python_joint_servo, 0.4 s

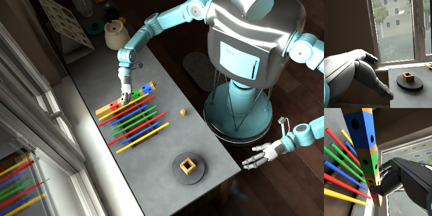R joints 25 54 -6 101 67 -50 -47, 582 -386 836, 47 -16 -87, 63 76 19, 24, tips 15 25 124, 24 64 125, 7 64 125. L joints 31 81 -44 119 123 8 -15, 527 268 894, 40 -64 -65, -87 -4 -49, 96, tips 15 12 123, 21 -106 124, 4 -106 125. Torso joints 214. Base. Camera 1021 340 2094, -35 -37 -86, -58 80 -11
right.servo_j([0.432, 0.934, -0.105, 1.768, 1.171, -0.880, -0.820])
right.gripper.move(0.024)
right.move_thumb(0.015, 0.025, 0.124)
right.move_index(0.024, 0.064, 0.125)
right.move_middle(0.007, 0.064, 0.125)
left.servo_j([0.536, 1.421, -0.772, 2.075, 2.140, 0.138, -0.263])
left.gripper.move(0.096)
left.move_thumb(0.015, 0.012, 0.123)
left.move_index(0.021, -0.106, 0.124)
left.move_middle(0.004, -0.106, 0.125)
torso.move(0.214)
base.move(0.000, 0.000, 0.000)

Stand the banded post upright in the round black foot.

right.servo_j([0.667, 0.698, -0.214, 1.859, 0.884, -1.130, -0.206])
right.gripper.move(0.009)
right.move_thumb(0.017, 0.049, 0.116)
right.move_index(0.022, 0.051, 0.122)
right.move_middle(0.006, 0.054, 0.120)
left.servo_j([0.534, 1.420, -0.770, 2.075, 2.137, 0.138, -0.260])
